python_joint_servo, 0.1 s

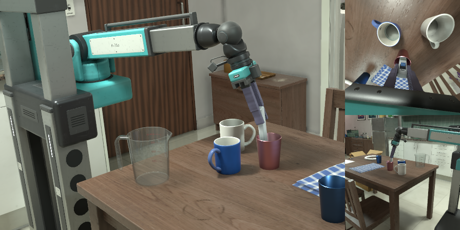R joints 83 96 175 6 -78 -18, 175 -765 153, 14 -30 -95, 91 42 0, 29. Torso joints 565. Camera -869 -1676 610, 59 75 -30, 77 -63 -8
arm.servo_j([1.442, 1.674, 0.175, 0.099, -1.356, -0.310])
arm.gripper.move(0.029)
torso.move(0.565)

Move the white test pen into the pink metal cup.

arm.servo_j([1.443, 1.659, 0.171, 0.100, -1.341, -0.313])
arm.gripper.move(0.000)
